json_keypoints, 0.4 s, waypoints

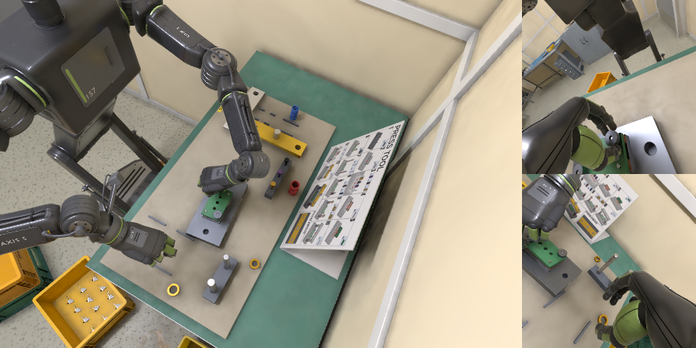R 441 -286 166, -1 0 -100, 97 25 -1, 37, tips 15 20 125, 24 73 126, 6 72 125, -10 40 66, -21 39 60. L 462 -44 87, 0 0 -100, 94 34 0, 21, tips 15 -27 124, 24 -64 125, 5 -63 125, -10 -43 56, -22 -42 51. Base. Camera 719 -380 972, -16 44 -88, 89 46 7
{"right": {"points": [441.9, -285.7, 285.7, 413.5, -293.2, 165.9, 468.8, -278.7, 165.5], "thumb": [14.7, 20.5, 124.5], "index": [23.6, 72.8, 125.6], "middle": [6.0, 72.4, 125.1], "ring": [-10.0, 40.3, 66.2], "little": [-20.9, 38.9, 59.8]}, "left": {"points": [462.7, -43.9, 207.1, 481.6, -36.9, 87.0, 442.6, -51.1, 87.2], "thumb": [14.5, -27.0, 124.4], "index": [23.6, -63.9, 125.2], "middle": [5.4, -63.0, 125.0], "ring": [-10.2, -43.0, 55.9], "little": [-21.7, -41.9, 50.7]}, "base": [0.0, 0.0, 0.000]}

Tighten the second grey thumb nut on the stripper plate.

{"right": {"points": [441.9, -285.8, 285.6, 413.6, -293.3, 165.8, 468.8, -278.8, 165.4], "thumb": [14.9, 19.8, 124.6], "index": [23.6, 73.6, 125.6], "middle": [5.9, 72.7, 124.9], "ring": [-10.0, 40.3, 65.9], "little": [-20.7, 38.8, 59.8]}, "left": {"points": [462.2, -42.0, 206.9, 488.5, -32.1, 86.8, 434.4, -51.9, 87.1], "thumb": [14.8, -21.0, 124.4], "index": [23.6, -72.9, 125.2], "middle": [6.4, -73.9, 124.9], "ring": [-10.2, -41.7, 60.4], "little": [-21.8, -39.6, 54.9]}}
